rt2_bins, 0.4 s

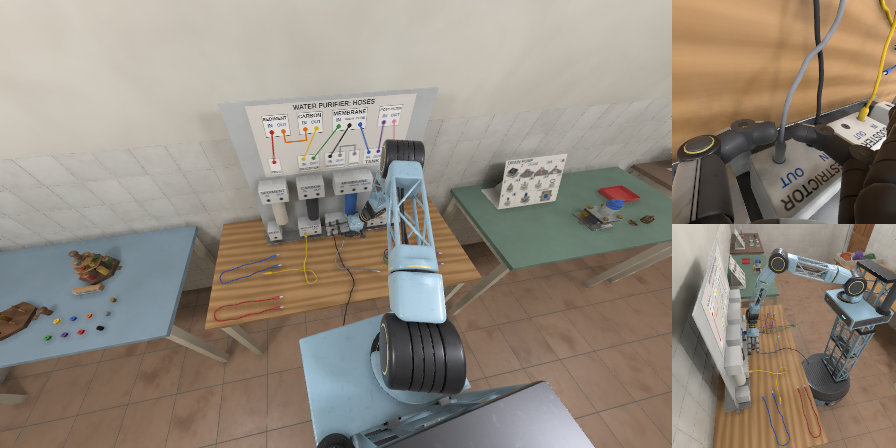R 759 -76 856, 16 55 -82, 2 83 56, 14, tips 0 -20 158, 30 123 158, 0 18 160, -30 125 157. Base. Head -16 50. Camera 14 182 1891, 62 -18 -77, -28 -96 0

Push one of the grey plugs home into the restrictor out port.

0 128 128 128 128 128 128 252 128 130 128 128 128 128 128 124 128 128 128 128 128 128 128 128 128
